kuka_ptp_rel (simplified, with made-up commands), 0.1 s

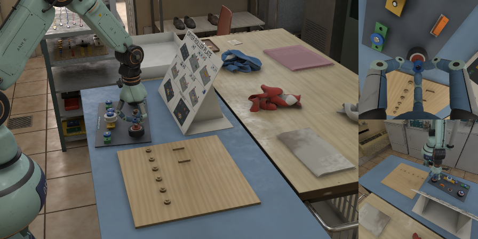R joints -26 35 107 -2 35 35, 435 218 928, 0 1 -100, 99 -13 0, 20, tips 0 -19 132, 16 9 132, -16 9 132. Torso joints 321. Base. Camera 260 -1212 1685, 20 86 -47, 97 -25 -4

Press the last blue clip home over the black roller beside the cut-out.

GRIP(5.4)
